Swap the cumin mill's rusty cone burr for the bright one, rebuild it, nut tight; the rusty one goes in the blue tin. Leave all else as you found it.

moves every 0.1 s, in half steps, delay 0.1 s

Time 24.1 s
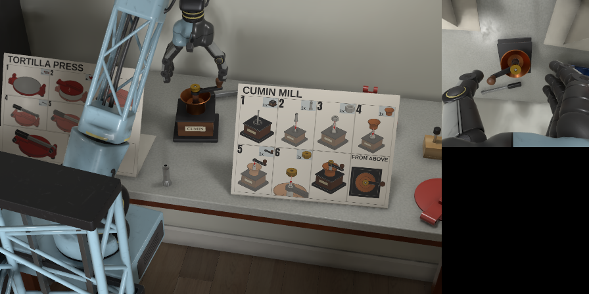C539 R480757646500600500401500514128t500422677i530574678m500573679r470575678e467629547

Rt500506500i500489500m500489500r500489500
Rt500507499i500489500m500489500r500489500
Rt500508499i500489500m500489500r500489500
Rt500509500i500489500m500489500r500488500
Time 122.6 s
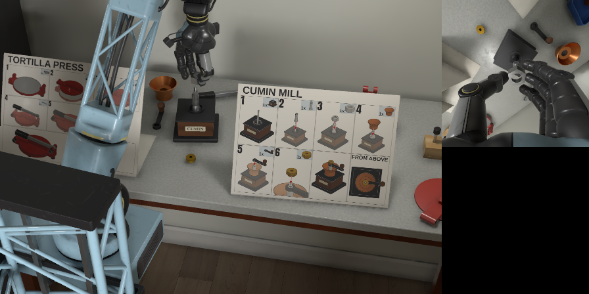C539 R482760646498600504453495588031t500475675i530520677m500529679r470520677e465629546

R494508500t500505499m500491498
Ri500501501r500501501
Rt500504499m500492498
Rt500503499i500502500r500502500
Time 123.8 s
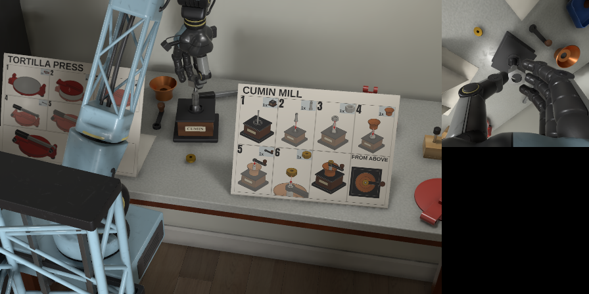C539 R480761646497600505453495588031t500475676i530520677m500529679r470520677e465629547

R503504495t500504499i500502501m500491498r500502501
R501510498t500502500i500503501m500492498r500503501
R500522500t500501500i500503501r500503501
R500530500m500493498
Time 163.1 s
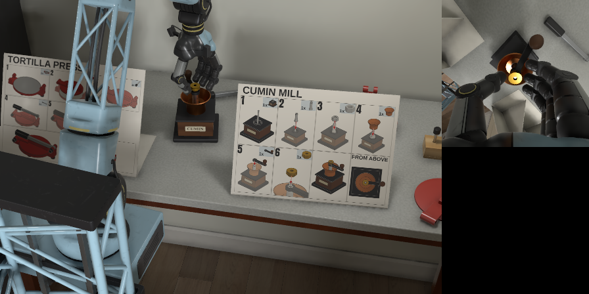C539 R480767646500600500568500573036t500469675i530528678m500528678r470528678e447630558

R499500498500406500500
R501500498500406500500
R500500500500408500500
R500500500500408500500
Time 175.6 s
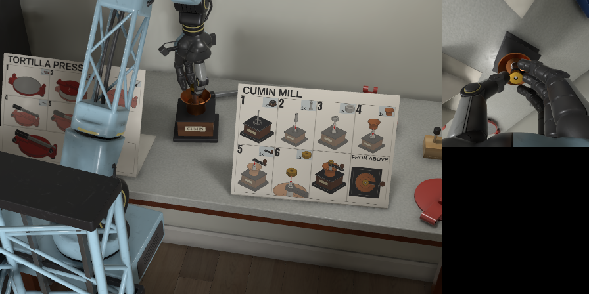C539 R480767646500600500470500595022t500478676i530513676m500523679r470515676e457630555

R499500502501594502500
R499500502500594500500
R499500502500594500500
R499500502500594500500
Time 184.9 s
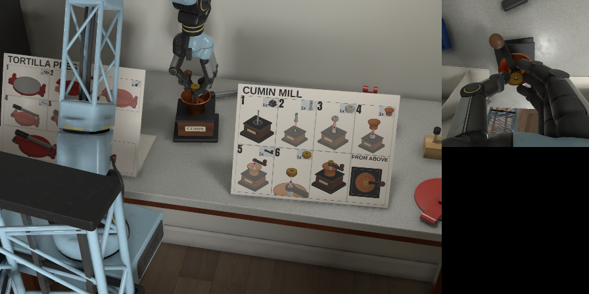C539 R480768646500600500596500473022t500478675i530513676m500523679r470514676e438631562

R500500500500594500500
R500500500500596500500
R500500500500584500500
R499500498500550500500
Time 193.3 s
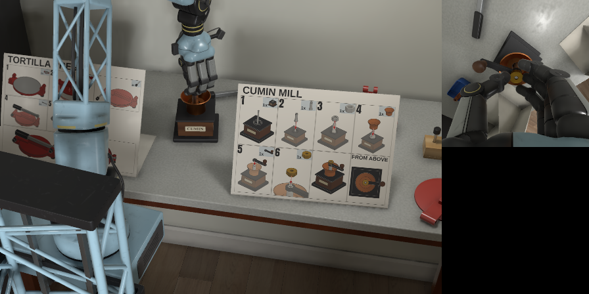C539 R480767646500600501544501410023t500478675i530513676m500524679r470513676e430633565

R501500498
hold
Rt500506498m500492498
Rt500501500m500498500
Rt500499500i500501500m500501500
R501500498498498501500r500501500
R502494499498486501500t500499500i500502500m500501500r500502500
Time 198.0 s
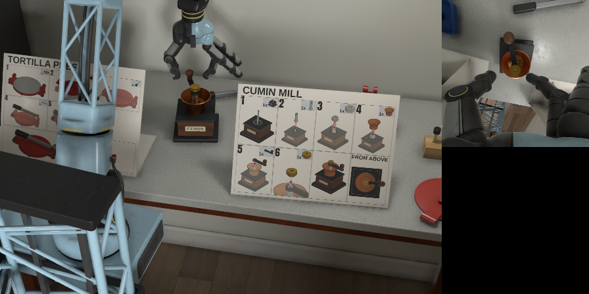C539 R480757646500600500600500501059t500449676i530625657m500531678r470625657e439628556

Rt500512500
Rt500512500
Rt500512500
Rt500506498i500498501m500490497r500499501
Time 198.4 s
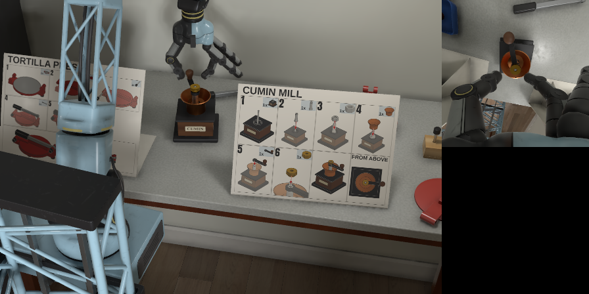C539 R480757646500600500600500501043t500462676i530625657m500528678r470625657e439628556

Rt500501499i500499500m500500501r500499500
Rt500502500i500501500m500502501
Rt500506499i500501500m500495499
Rt500518495i500497503m500475490r500499500
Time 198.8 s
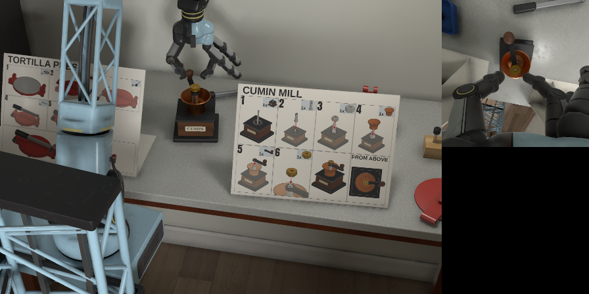C539 R480757646500600500600500501037t500466675i530623657m500526678r470621660e439628556

Rt500501500i500500501m500502500r500505495
Rt500499501
R500502500t500494503
hold
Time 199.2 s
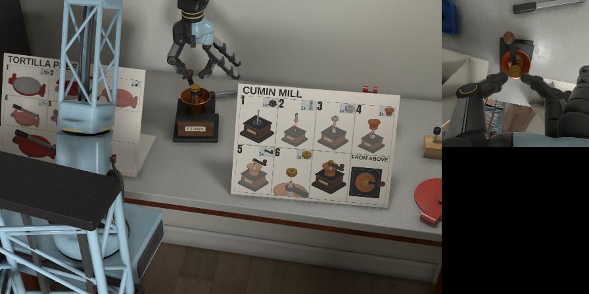C539 R480757646500600500600500501029t500472675i530624658m500524677r470619662e439628556

Ri500501499r500506495
R501500498r500503497
R501502498r500503497
Rr500503497
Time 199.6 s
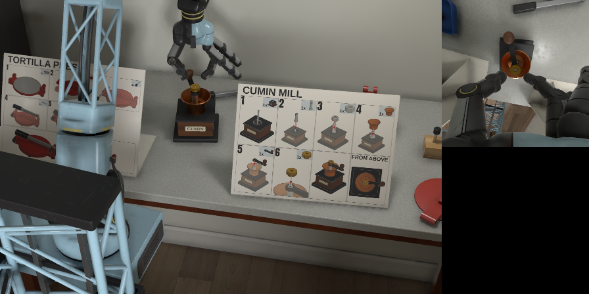C539 R480758646500600500600500501035t500470676i530625657m500528678r470622660e439628556

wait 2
R500500500
hold
R500506500
R500516500
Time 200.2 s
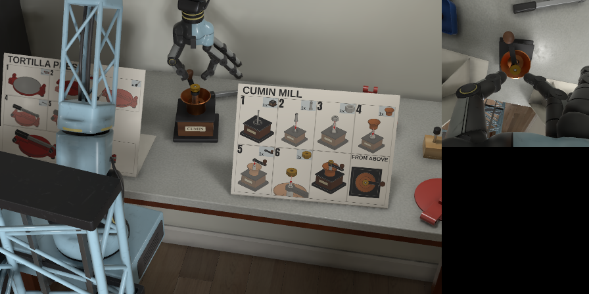C539 R480758646500600500600500501035t500470676i530625657m500528678r470624657e439628556

R502526499
R502528499
R500526500
R500522500
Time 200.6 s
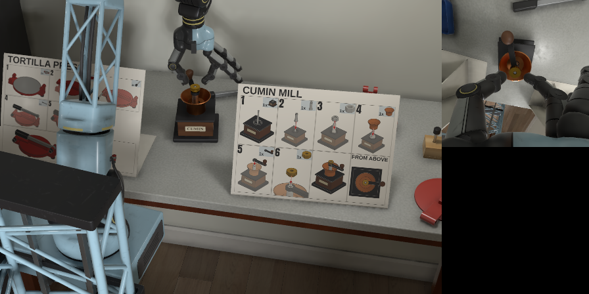C539 R481763646500600500600500501035t500470676i530625657m500528678r470624657e440629558

R500520500
R500516500
R498512501
hold
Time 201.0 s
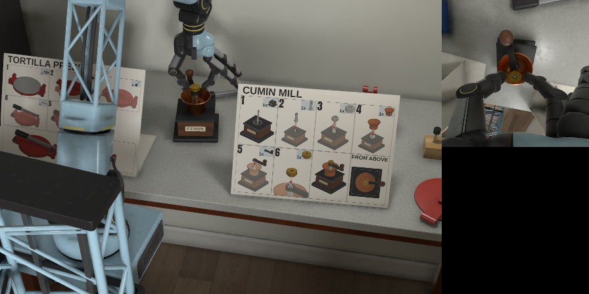C539 R481767646500600500600500501035t500470676i530625657m500528678r470624657e440631561

R500504500
hold
hold
hold
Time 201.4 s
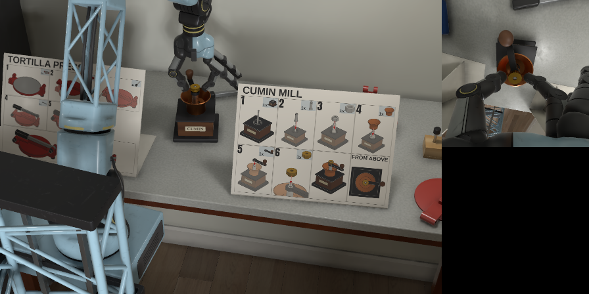C539 R480768646500600500600500501035t500470676i530625657m500528678r470624657e440631561

Rt500502500m500499500
Rt500505500m500496500
Rt500508500m500492500
Rt500506500m500490500
R499500498500502500500t500501500m500495500
Rt500507498i500499501m500492497r500499501
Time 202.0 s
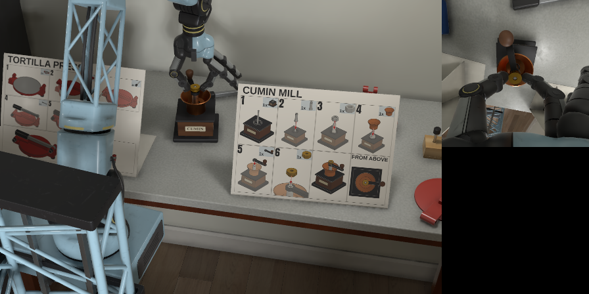C539 R480768646500600500600500501025t500474676i530625657m500523678r470624657e440631561

Rt500519492i500494505m500474488r500494505
R500500500498504501500t500530486i500493506m500458477r500493506
R500500500500522500500t500533484i500492506m500454473r500492506
R500498500500540500500i500492506m500454473r500492506
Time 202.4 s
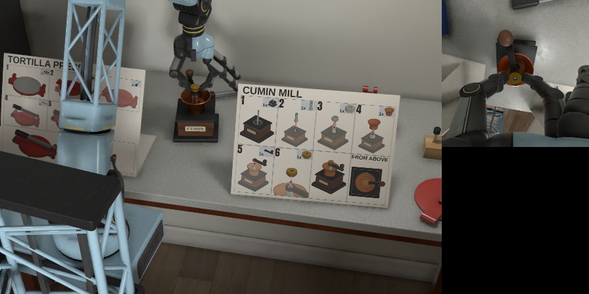C539 R480768646500600500600500499022t500476676i530620660m500521678r470620661e440631561

R500498500500548500500i500492506r500492506
R501498502500550500500i500492505r500492505
R500498500500550500500i500492505r500492505
R500498500500548500500i500492505r500492505
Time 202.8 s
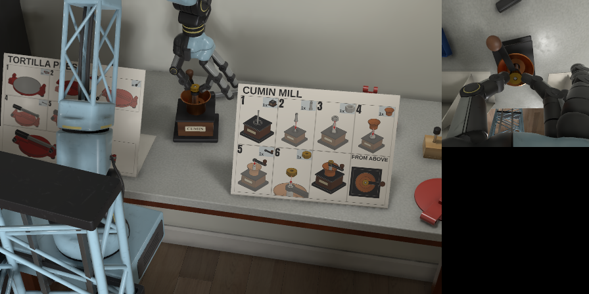C539 R480768646500600500595500468020t500477675i530611667m500520677r470611667e437631562

R500498500500532500500i500492505r500492505
Ri500492505r500492505
Ri500492504r500493504
hold
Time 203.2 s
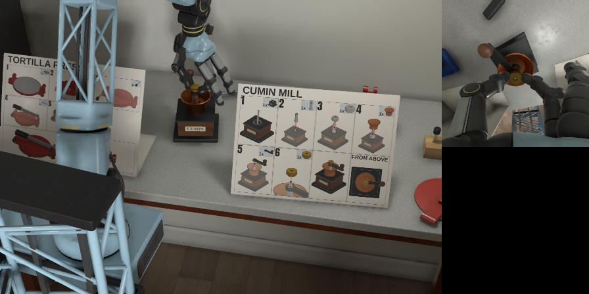C539 R480768646500600500585500447020t500477675i530602673m500521677r470601673e434632563

hold
Ri500497501
hold
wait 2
R501498498500516500500
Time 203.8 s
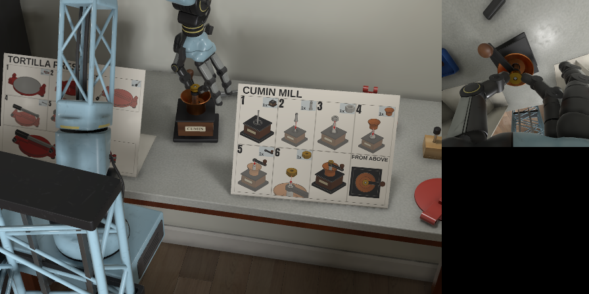C539 R480768646500600500585500448020t500477675i530595676m500521677r470597676e434632563

R501498498500526500500
R500498500501520502500
R500498500501510502500
hold
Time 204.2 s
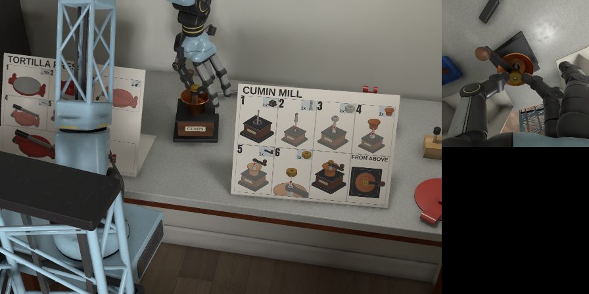C539 R480768646500600500579500438020t500477675i530594676m500521677r470597676e433632564

hold
hold
R500498500500516500500
R500498500500528500500
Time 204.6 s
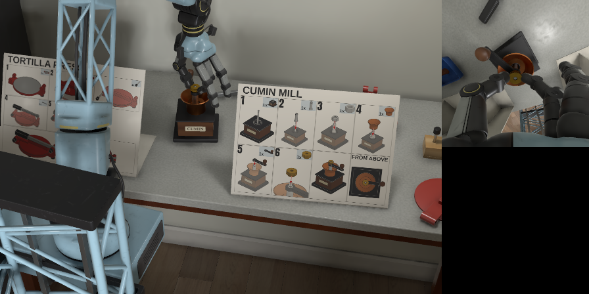C539 R480768646500600500578500437020t500477675i530594676m500521677r470597676e433632564

R502498499500522500500
R499498496
hold
hold
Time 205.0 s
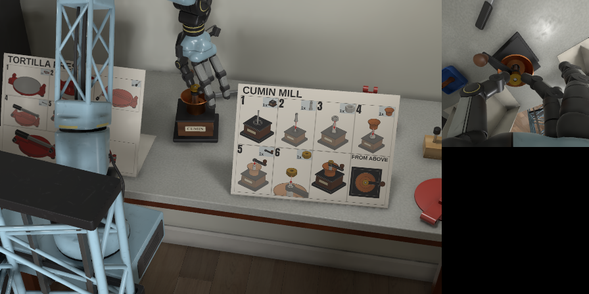C539 R481768646501600500570500428020t500477675i530594676m500520677r470597676e432632564

hold
Rt500516494m500475489
Rt500499500m500499500
R496496495m500501500
R497494497
R497474497t500500499
R499450496m500500499
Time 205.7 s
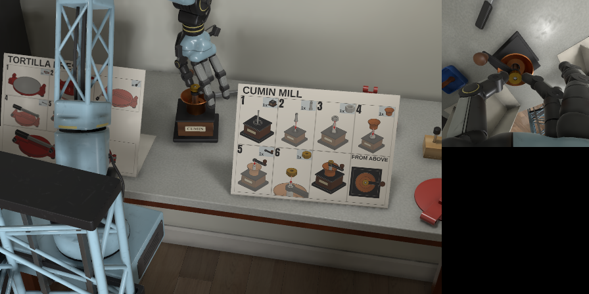C539 R480767646500600500570500428025t500475676i530594676m500523678r470597676e432632564

R499422490t500496500i500502499m500504500r500502499
R496408480t500492500i500515492m500509500r500514492
R490408459t500488501i500520489m500511501r500517490
R486420435t500487500i500517490m500512500r500516490
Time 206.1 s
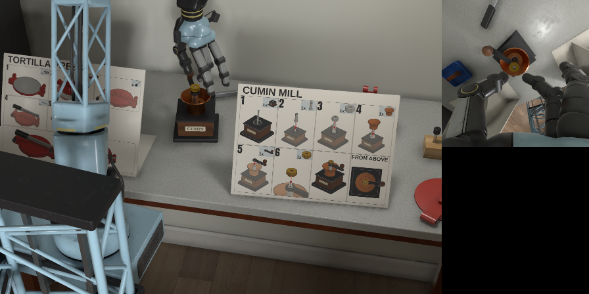C539 R480753644500600500570500428031t500472675i530598675m500526678r470600674e431627555

R483436418t500488500i500514490m500511500r500513490
R482450414t500492500i500512491r500510492
R486466429r500508493
R490476451i500506495r500505495
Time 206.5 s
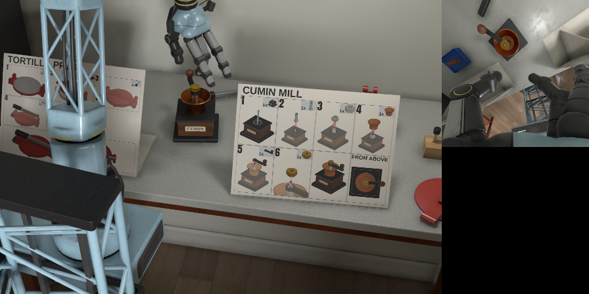C539 R477739628500600501570500428057t500459676i530619662m500539678r470619662e430618535

R495488474r500503497
R497496488
R499500496
hold
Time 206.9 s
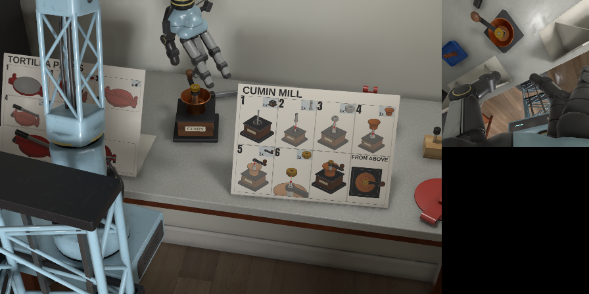C539 R475735621500600501570500428060t500458676i530624657m500540678r470624657e430616527

hold
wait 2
R500502500
hold
hold
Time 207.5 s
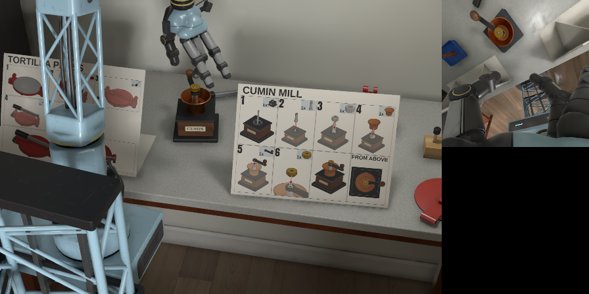C539 R475735621500600500570500428060t500458676i530625657m500540678r470625657e430616527

hold
hold
hold
hold
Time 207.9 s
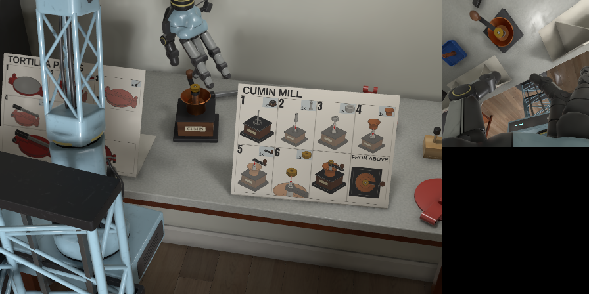C539 R475736621500600500570500428060t500458676i530625657m500540678r470625657e430616528

hold
hold
hold
hold
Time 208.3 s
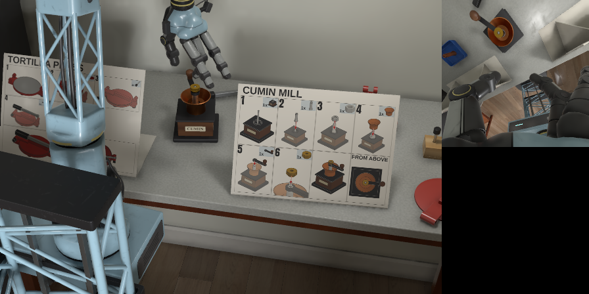C539 R475736621500600500570500428060t500458676i530625657m500540678r470625657e430616528

done
